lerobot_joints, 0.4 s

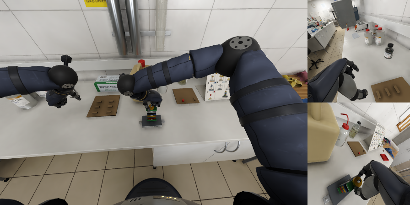R joints 108 1 -110 96 -93 100 -34, 487 0 149, 0 0 -100, 56 -83 0, 14, tips 10 26 124, 15 66 125, 7 44 66, -10 40 58, -21 40 53. L joints 130 59 -133 119 -112 99 -19, 497 400 201, 38 7 -92, 17 -98 0, 39, tips 15 -9 124, 15 -84 125, 7 -44 74, -10 -40 66, -21 -39 60. Torso joints 680. Base. Camera 130 -1 561, 68 -2 -73, -3 -100 0
{"right_j1.pos": 108.5, "right_j2.pos": 1.3, "right_j3.pos": -110.3, "right_j4.pos": 95.7, "right_j5.pos": -93.5, "right_j6.pos": 99.9, "right_j7.pos": -33.9, "right_grip.pos": 14, "right_thumb_x.pos": 9.6, "right_thumb_y.pos": 26.4, "right_thumb_z.pos": 124.0, "right_index_x.pos": 15.2, "right_index_y.pos": 65.8, "right_index_z.pos": 124.9, "right_middle_x.pos": 6.8, "right_middle_y.pos": 44.0, "right_middle_z.pos": 66.0, "right_ring_x.pos": -9.8, "right_ring_y.pos": 40.4, "right_ring_z.pos": 58.5, "right_little_x.pos": -21.4, "right_little_y.pos": 40.1, "right_little_z.pos": 53.2, "left_j1.pos": 129.5, "left_j2.pos": 58.6, "left_j3.pos": -133.4, "left_j4.pos": 118.6, "left_j5.pos": -111.6, "left_j6.pos": 98.8, "left_j7.pos": -19.3, "left_grip.pos": 41, "left_thumb_x.pos": 15.2, "left_thumb_y.pos": -9.3, "left_thumb_z.pos": 124.5, "left_index_x.pos": 14.7, "left_index_y.pos": -83.8, "left_index_z.pos": 125.3, "left_middle_x.pos": 6.6, "left_middle_y.pos": -43.7, "left_middle_z.pos": 74.2, "left_ring_x.pos": -9.7, "left_ring_y.pos": -40.3, "left_ring_z.pos": 65.8, "left_little_x.pos": -21.0, "left_little_y.pos": -38.8, "left_little_z.pos": 59.8, "t1.pos": 679.8, "forward.pos": 0.0, "left.pos": 0.0, "turn_left.pos": 0.0}

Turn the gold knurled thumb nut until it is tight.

{"right_j1.pos": 106.9, "right_j2.pos": -1.0, "right_j3.pos": -109.9, "right_j4.pos": 89.2, "right_j5.pos": -87.9, "right_j6.pos": 104.3, "right_j7.pos": -26.1, "right_grip.pos": 0, "right_thumb_x.pos": 20.9, "right_thumb_y.pos": 51.6, "right_thumb_z.pos": 115.9, "right_index_x.pos": 18.9, "right_index_y.pos": 44.8, "right_index_z.pos": 117.3, "right_middle_x.pos": 6.9, "right_middle_y.pos": 45.1, "right_middle_z.pos": 62.3, "right_ring_x.pos": -9.9, "right_ring_y.pos": 41.1, "right_ring_z.pos": 57.0, "right_little_x.pos": -21.4, "right_little_y.pos": 41.1, "right_little_z.pos": 51.2, "left_j1.pos": 129.3, "left_j2.pos": 58.6, "left_j3.pos": -133.5, "left_j4.pos": 118.4, "left_j5.pos": -111.6, "left_j6.pos": 98.6, "left_j7.pos": -19.5, "left_grip.pos": 41, "left_thumb_x.pos": 14.4, "left_thumb_y.pos": -9.8, "left_thumb_z.pos": 124.5, "left_index_x.pos": 14.7, "left_index_y.pos": -83.8, "left_index_z.pos": 125.9, "left_middle_x.pos": 6.6, "left_middle_y.pos": -43.7, "left_middle_z.pos": 73.7, "left_ring_x.pos": -9.8, "left_ring_y.pos": -40.2, "left_ring_z.pos": 66.3, "left_little_x.pos": -20.9, "left_little_y.pos": -39.2, "left_little_z.pos": 59.7, "t1.pos": 679.8, "forward.pos": 0.0, "left.pos": 0.0, "turn_left.pos": 0.0}
